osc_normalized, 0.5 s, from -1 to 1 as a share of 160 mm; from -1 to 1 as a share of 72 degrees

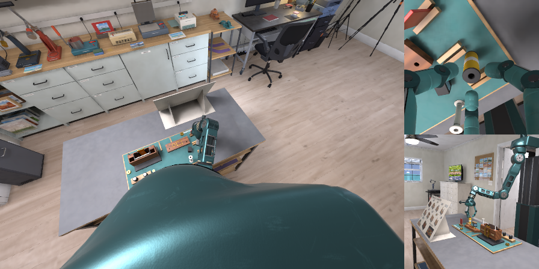R 468 -153 94, -1 0 -100, -90 -43 0, 38, tips 0 -27 152, 24 14 152, -24 14 153. Base. Camera 92 -23 858, 46 -18 -87, -35 -94 0

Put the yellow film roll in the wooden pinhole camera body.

[-0.001, 0.000, -0.073, 0.000, 0.000, 0.000, 0.69, 0.000, 0.053, 0.000, -0.037, -0.025, 0.000, 0.050, -0.029, 0.001, 0.000, 0.000, 0.000]
